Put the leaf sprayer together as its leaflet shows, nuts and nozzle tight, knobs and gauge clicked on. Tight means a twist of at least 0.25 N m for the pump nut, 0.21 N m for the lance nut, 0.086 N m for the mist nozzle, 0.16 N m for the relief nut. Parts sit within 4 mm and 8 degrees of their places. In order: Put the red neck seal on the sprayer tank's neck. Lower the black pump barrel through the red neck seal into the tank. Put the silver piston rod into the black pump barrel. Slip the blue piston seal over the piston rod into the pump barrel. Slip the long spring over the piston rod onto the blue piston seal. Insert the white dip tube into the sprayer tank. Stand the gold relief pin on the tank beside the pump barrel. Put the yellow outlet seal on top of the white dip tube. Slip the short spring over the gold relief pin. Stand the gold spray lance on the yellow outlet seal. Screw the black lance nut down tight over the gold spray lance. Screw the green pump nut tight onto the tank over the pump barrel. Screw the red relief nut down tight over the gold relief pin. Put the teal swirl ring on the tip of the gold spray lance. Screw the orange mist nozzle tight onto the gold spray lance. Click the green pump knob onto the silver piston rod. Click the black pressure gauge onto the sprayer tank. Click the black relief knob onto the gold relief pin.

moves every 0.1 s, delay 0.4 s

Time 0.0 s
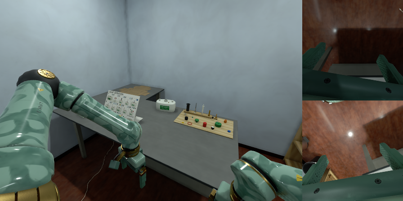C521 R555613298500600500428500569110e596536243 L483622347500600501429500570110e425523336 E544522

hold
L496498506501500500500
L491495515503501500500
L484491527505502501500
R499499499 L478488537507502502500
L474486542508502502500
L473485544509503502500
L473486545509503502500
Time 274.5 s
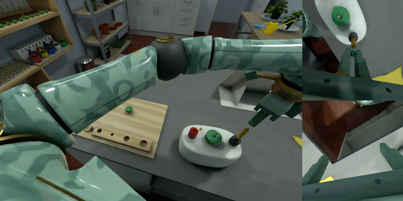C546 R593604237500600500418500557110e624543172 L581587306499600500580501560010e511539316 E535547

L499503500
L499505499
L499505499
L500505499
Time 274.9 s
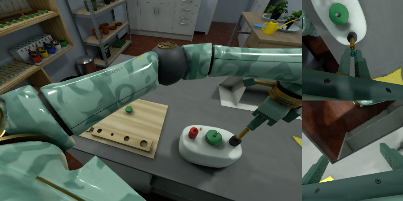C546 R593604237499600500418500557110e625543171 L582589306500600500579500561010e510540316 E535547

L500506499
L501506498
L501504499
hold
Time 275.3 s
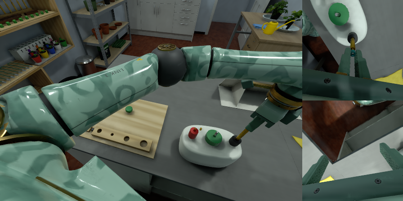C546 R593604237499600500418500557110e625543171 L582592306500600500579500561010e510541316 E535547

hold
L500497499
L499492500
L499492500
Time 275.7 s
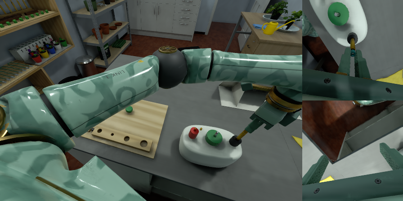C546 R593604237500600500418500557110e625543172 L582593306500600500579500561010e511542316 E535547

L499496500
hold
L500499500
hold
L500502499
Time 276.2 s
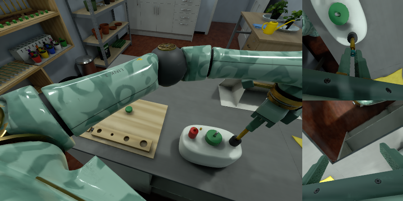C546 R593604237499600500418500557110e625543171 L582591306500600500579500561010e510541316 E535547

L500505500
L500507500
L501507499
hold
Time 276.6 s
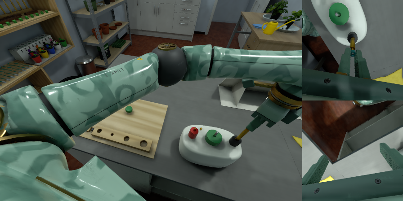C546 R593604237500600500418500557110e625543171 L582591306500600500579500561010e511541316 E535547

hold
L501503499
hold
L500502499
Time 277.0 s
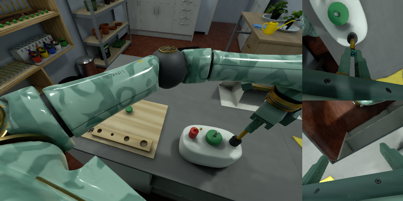C546 R593604237500600500418500557110e625543172 L582593306500600500579500561010e511542315 E535547

L500497499
L500492500
L499492500
hold
L499499500
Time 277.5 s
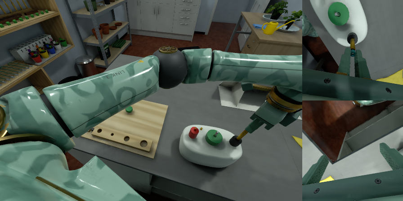C546 R593604237499600500418500557110e625543171 L582592305500600500579500561010e511542315 E535547

hold
hold
L499502500
L499505501
L500507501
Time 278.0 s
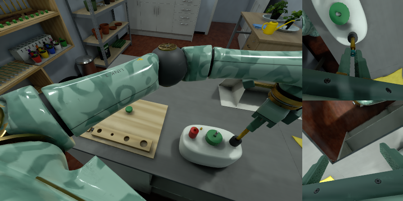C546 R593604237499600500418500557110e625543171 L582590306500600500579500561010e511541316 E535547

L501506499
L501504498
hold
hold
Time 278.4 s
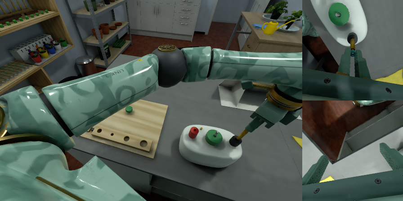C546 R593604237500600500418500557110e625543171 L582593306500600500579500561010e511542316 E535547

hold
L499501500
L499503501
L499503501
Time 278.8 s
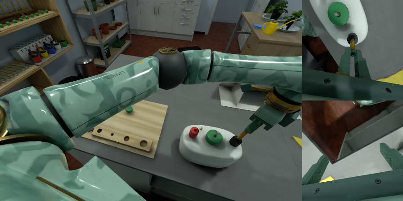C546 R593604237500600500418500557110e625543171 L582594306500600500579500561010e511543315 E535547

hold
hold
L500501500500500500528
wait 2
L499499499
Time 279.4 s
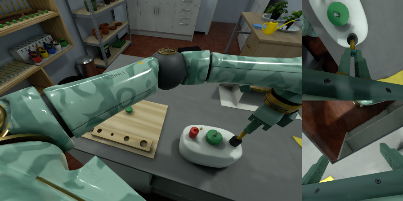C546 R593604237500600500418500557110e625543172 L582594306500600500579500561010e511543316 E535547

L499497499
L499495500
L500492500
L500487500
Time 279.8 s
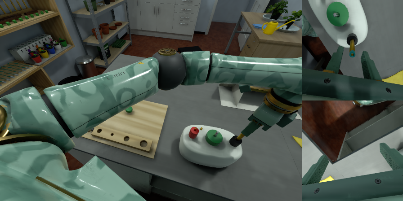C546 R593604237499600500418500557110e625543171 L582595306500600500579500561038e510543316 E535547

L497483501500498500500
L491479503500494500500
L479484508500489500500
L463495515500485500500
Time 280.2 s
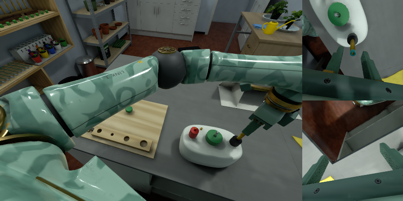C546 R593604237499600500418500557110e625543171 L582591306500600500579500561038e511541316 E535547

L453506519500483500500
L449511520499482500500
L448512519499482501500
L447512519499481501500
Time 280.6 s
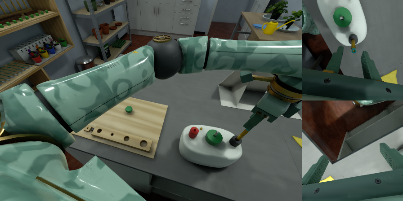C546 R593604237499600500418499557110e624543172 L575585309500600500572500570038e502537324 E535547

L447512518500481501500
L446512517500481501500e449505516
L447512517499481501500
L447513517499481501500
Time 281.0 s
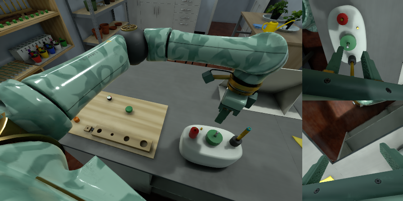C546 R593604237499600500418499557110e625543171 L554590317501600500551499586038e481537337 E535547

L447513516499481501500
L447512515500482501500
L447512514500482501500
L447512513499481501500
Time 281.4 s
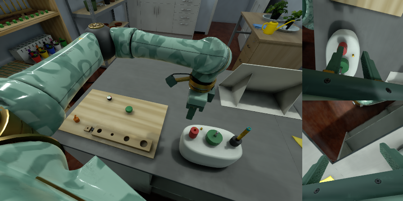C546 R593604237499600500418499557110e625543171 L531595325501600500524499597038e458539343 E535547

L447512513499481501500
L446512513500481500500
L446513513500481500500
L447512512500482501500
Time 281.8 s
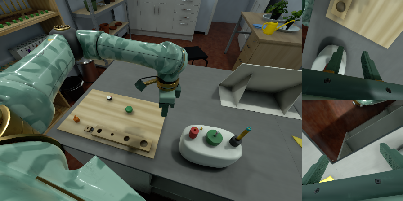C546 R593604237499600500418499557110e625543171 L509600331501600500496500600038e434541341 E535547

L447512511500482501500
L447512511500481501500
L447512510500481500500
L448511509500482500500
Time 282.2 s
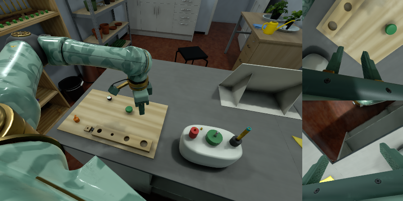C546 R593604237499600500418500557110e625543171 L485606337501600500468500595038e411542332 E535547

L447511509500482501500
L447511509500482501500
L447512508500482500500
L447512508500482500500
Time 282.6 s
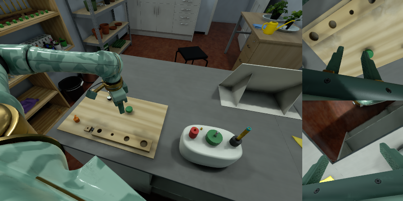C546 R593604237499600500418500557110e625543171 L462611342501600500443500582038e393541317 E535547

L447511507500481500500e484496471
L447511507500481500500e487497474
L447512506500482500500e491498479
L447512505500482501500e492499481
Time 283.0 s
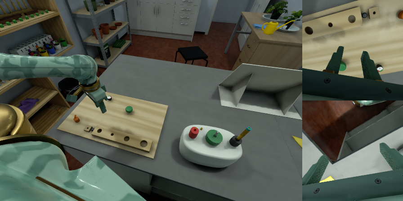C546 R593604237499600500418500557110e625543171 L438616346500600500423500564038e383537303 E535547

L453514505500483501500
L465518503500485500500
L479519502500489500500
L492515501501493501500
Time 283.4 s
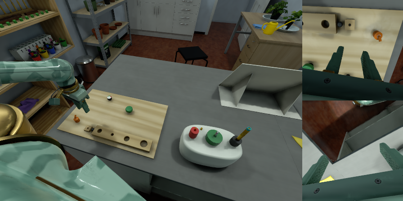C546 R593604237499600500418500557110e625543171 L415621348501600500408501540038e378537293 E535547

L499509500
L500504499
hold
hold
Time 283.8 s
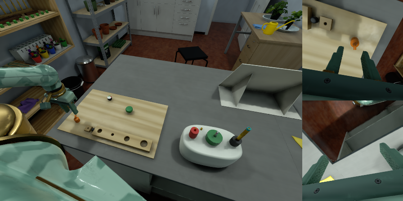C546 R593604237500600500418500557110e625543171 L402630350500600500402500520038e378537293 E535547

hold
hold
hold
L501499500
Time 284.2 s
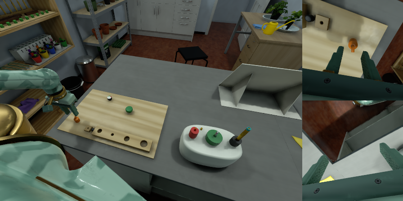C546 R593604237500600500418500557110e625543172 L402631350500600500402500519038e378537293 E535547

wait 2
L500500500
hold
L500501500
L500506500
L499513500
L499520500
L499523500500499500500
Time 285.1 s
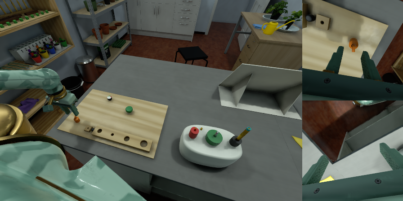C546 R593604237500600500418500557110e625543172 L402631350500600500402500519038e379537294 E535547

L499521500
L499518500
L499513499
L500508499
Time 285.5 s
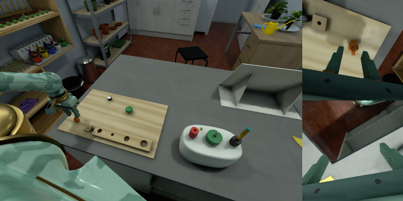C546 R593604237500600500418500557110e625543172 L402638350500600500402500519038e381539298 E535547

hold
hold
L499500500
hold
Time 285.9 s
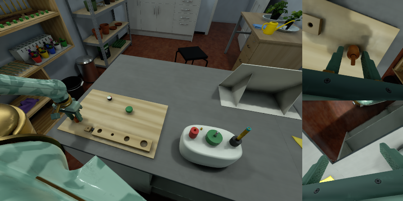C546 R593604237500600500418500557110e625543171 L401645350500600500402500518038e382540302 E535547

hold
L500499500500500500462
hold
hold
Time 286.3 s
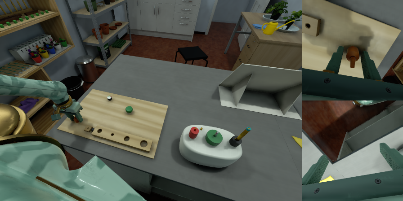C546 R593604237500600500418500557110e625543172 L401646350500600500402500518038e383540302 E535547

hold
hold
L500498500
L500496500
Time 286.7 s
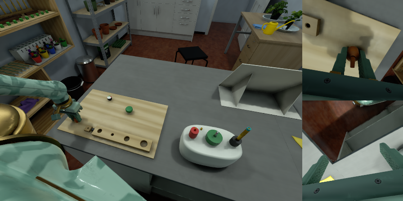C546 R593604237500600500418500557110e625543172 L401646350500600500402500518024e383540302 E535547

L500492499e496501493
L501488499500501500500
L505484499500503500500
L513480497500505500500
L527480493500507500500
L541482490500509500500
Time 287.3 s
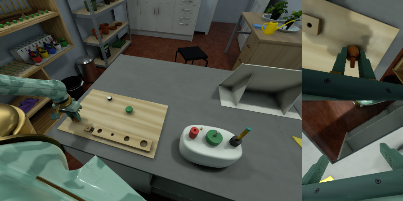C546 R593604237500600500418500557110e625543171 L401643350500600500402500519024e381540299 E535547

L547484488499511500500
L549484487499511499500e505503510
L549484487500511499500e506505512
L549484488500511500500e509505517
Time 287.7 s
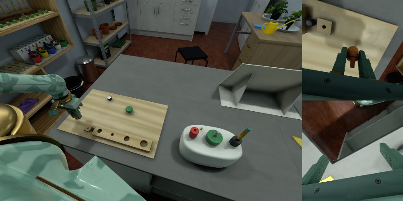C546 R593604237500600500418500557110e625543172 L410635348500600501404499527024e380538298 E535547

L549484488500511500500
L549484488500511500500
L549484487499511500500
L549484487499511499500
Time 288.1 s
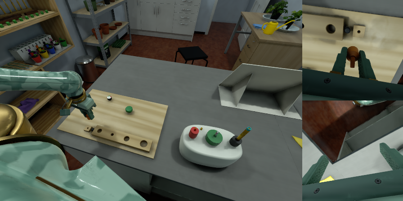C546 R593604237500600500418500557110e625543172 L431628343500600501410500543024e383540303 E535547

L548484488500511499500
L549483488500511500500
L549483488500511500500
L548484488500511500500
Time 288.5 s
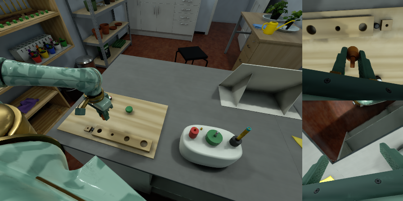C546 R593604237500600500418500557110e625543172 L453621337499600500418500557024e391541315 E535547

L548484488500511500500e543498530
L548484488500511500500e548494528
L549484488500511499500
L549484488500511499500
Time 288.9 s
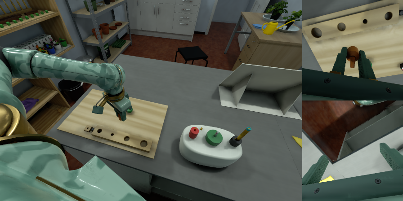C546 R593604237500600500418500557110e625543172 L475614332500600500429500570024e407543329 E535547

L548484488500510500500
L547484488500510500500
L549484488500511499500
L549484488500511499500
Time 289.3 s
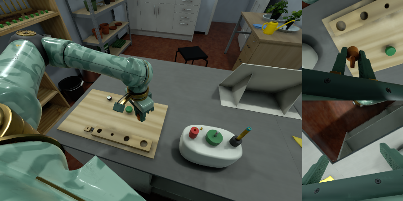C546 R593604237500600500418500557110e625543171 L499606326500600500443500582024e429540340 E535547

L548483488500511499500
L548484488500511500500
L548484488500511500500
L549484488500511499500
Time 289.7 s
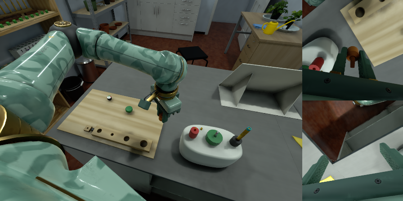C546 R593604237500600500418500557110e625543171 L521599321500600500457499590024e453536343 E535547

L550484488500511499500
L549483489500510499500
L549483489500510499500
L549484488500511499500
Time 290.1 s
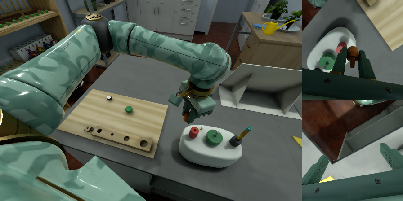C546 R593604237500600500418500557110e625543171 L542592315499600500473500596024e475532339 E535547

L549484488501511499500
L547487489501511498500
L539501491501510499500
L528515495501508499500
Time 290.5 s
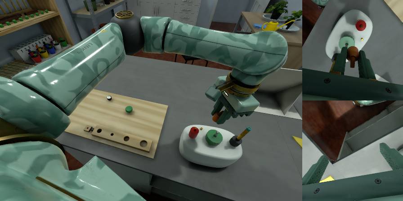C546 R593604237500600500418500557110e625543172 L564585310499600499489501599024e495529329 E535547

L515519498500506499500
L504516501500503499500
L500509502
L499503501500501499500
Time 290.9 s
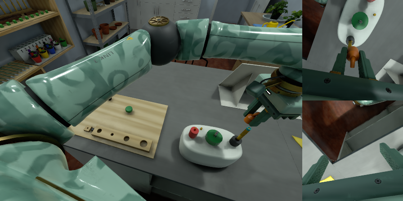C546 R593604237500600500418500557110e625543172 L579583306499600500502500600024e510532316 E535547

hold
hold
hold
hold
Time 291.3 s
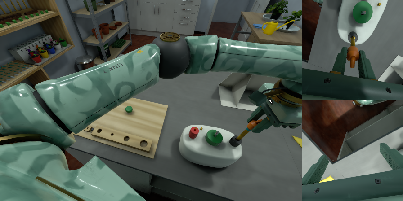C546 R593604237500600500418500557110e625543171 L582589306500600500507500600024e511535316 E535547

L499500500
hold
L499500500
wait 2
L499501499
L499503499
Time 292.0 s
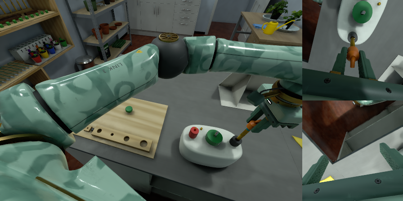C546 R593604237499600500418500557110e625543171 L582589306500600500507500600024e510536316 E535547

L500506500
L501507500
L501505500
hold
hold
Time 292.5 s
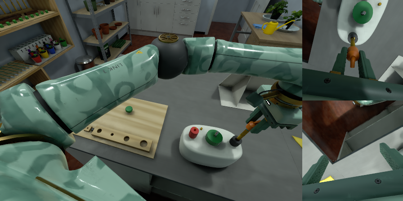C546 R593604237500600500418500557110e625543171 L582591306500600500507500600024e510536316 E535547

hold
L500502500
L499505499
L499505499
L499503500
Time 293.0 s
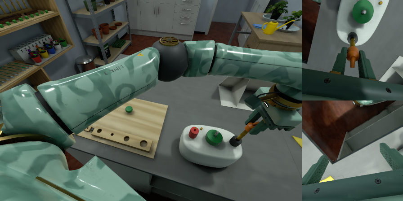C546 R593604237500600500418500557110e625543171 L582592306500600500507500600024e510537316 E535547

L499503500
hold
hold
L499502500501508500500
